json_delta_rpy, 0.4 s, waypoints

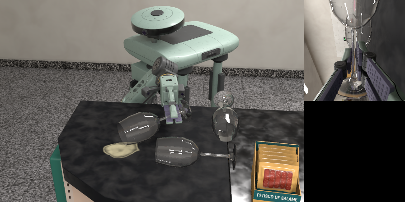R 576 636 1370, 54 83 -17, -11 -12 -99, 7. Camera 1208 1377 1955, -53 -70 -48, -79 61 -2

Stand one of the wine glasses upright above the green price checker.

{"arm": {"position": {"x": 43.0, "y": -23.4, "z": 3.5}, "rotation": {"roll": -17.8, "pitch": -18.3, "yaw": 1.9}, "grip": 0.00}}
